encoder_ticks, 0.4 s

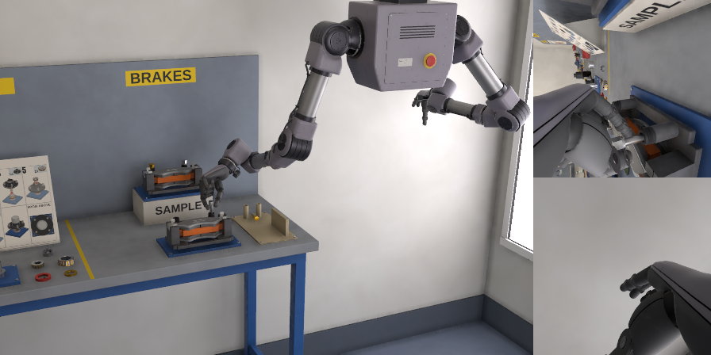R joints -28 35 127 -15 -45 53, 418 -400 1178, 42 -11 -90, 87 -22 43, 96, tips 15 -12 123, 26 105 124, 5 106 125, -16 106 122, -40 102 103. L joints 0 16 69 -32 -94 54, 268 531 965, -71 19 -68, -32 -94 8, 4, tips 11 -34 123, 22 -61 126, 5 -45 62, -12 -43 56, -28 -40 51. Torso joints 714. Base. Camera -1845 1240 1783, 87 -38 -31, -39 -92 1
1726,2446,3492,1877,1533,2650,96,15,-12,123,26,105,124,5,106,125,-16,106,122,-40,102,103,2053,2233,2830,1688,978,2662,4,11,-34,123,22,-61,126,5,-45,62,-12,-43,56,-28,-40,51,714,0,0,2048

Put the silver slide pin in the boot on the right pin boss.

1726,2446,3493,1877,1533,2651,96,15,-12,123,26,105,124,5,106,125,-16,106,122,-40,102,103,2052,2233,2831,1689,978,2662,18,13,-23,124,23,-72,125,5,-44,68,-12,-42,60,-27,-38,55,714,0,0,2048
